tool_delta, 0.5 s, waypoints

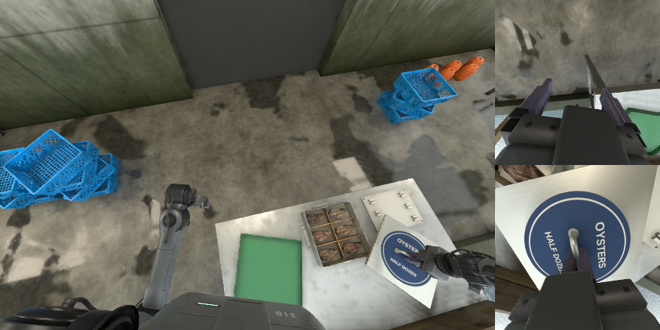R 655 753 -104, 1 100 0, 58 0 81, 9. L -231 761 112, 0 100 0, 100 0 -10, 94. Base. Camera 870, 0 93 37, 100 0 0

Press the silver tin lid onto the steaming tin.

R677454499500501433491 L500500500 B500500500
